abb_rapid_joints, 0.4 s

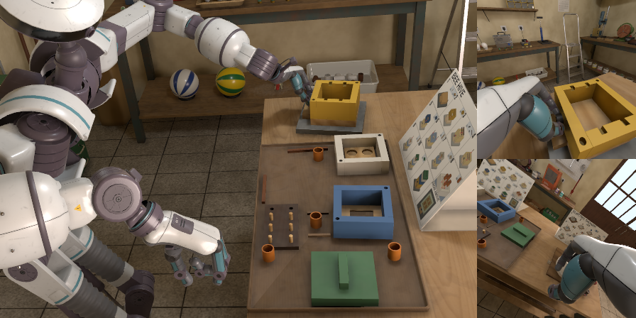R joints 88 122 -63 141 82 -54 37, 396 -499 281, -1 0 -100, 99 -13 -1, 21, tips 21 29 153, 23 86 155, 9 55 93. L joints 104 73 -101 111 32 -71 137, 733 489 86, 47 -14 -87, -31 -95 -1, 10, tips 21 -36 153, 24 -76 155, 9 -56 79. Torso joints 486. Base. Camera 516 -1236 1054, -3 82 -57, 99 -4 -10
T_ROB_R: MoveAbsJ [88.3,121.9,-62.8,141.3,81.5,-53.6,37.0], vmax, fine, tool0;
T_ROB_R: g_MoveTo 20.8;
T_ROB_R: Set_thumb [20.8,29.4,153.0];
T_ROB_R: Set_index [22.6,86.4,154.6];
T_ROB_R: Set_middle [8.9,54.8,92.9];
T_ROB_L: MoveAbsJ [103.7,72.8,-100.7,110.9,32.0,-70.7,137.5], vmax, fine, tool0;
T_ROB_L: g_MoveTo 10.0;
T_ROB_L: Set_thumb [21.5,-35.7,153.4];
T_ROB_L: Set_index [23.8,-76.1,155.2];
T_ROB_L: Set_middle [8.8,-56.1,78.9];
Set_torso [485.9];
Set_base [0.0,0.0,0.0];

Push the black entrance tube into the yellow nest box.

T_ROB_R: g_MoveTo 20.6;
T_ROB_R: Set_thumb [20.9,29.1,153.1];
T_ROB_R: Set_index [22.6,86.2,154.5];
T_ROB_R: Set_middle [8.9,54.9,93.1];
T_ROB_L: g_MoveTo 14.2;
T_ROB_L: Set_thumb [21.5,-31.2,153.5];
T_ROB_L: Set_index [23.9,-80.2,155.2];
T_ROB_L: Set_middle [8.8,-56.2,78.9];
Set_base [0.0,0.1,0.0];
